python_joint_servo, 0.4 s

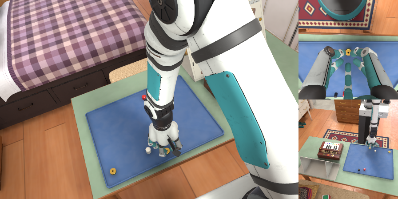R joints -13 37 128 -1 15 -24, 434 84 60, 0 0 -100, 79 61 0, 29, tips 0 -24 146, 21 -7 146, 13 18 146, -13 17 146, -21 -7 146. Torso joints 765. Base. Camera 46 195 826, 63 -14 -77, -36 -92 -13
arm.servo_j([-0.223, 0.646, 2.239, -0.014, 0.258, -0.419])
arm.gripper.move(0.029)
arm.move_thumb(0.000, -0.024, 0.146)
arm.move_index(0.021, -0.007, 0.146)
arm.move_middle(0.013, 0.018, 0.146)
arm.move_ring(-0.013, 0.017, 0.146)
arm.move_little(-0.021, -0.007, 0.146)
torso.move(0.765)
base.move(0.000, 0.000, 0.000)

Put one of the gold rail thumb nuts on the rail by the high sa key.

arm.servo_j([-0.222, 0.664, 2.234, -0.016, 0.245, -0.418])
arm.gripper.move(0.032)
arm.move_thumb(0.000, -0.024, 0.147)
arm.move_index(0.023, -0.008, 0.147)
arm.move_middle(0.014, 0.019, 0.147)
arm.move_ring(-0.015, 0.019, 0.147)
arm.move_little(-0.023, -0.008, 0.146)
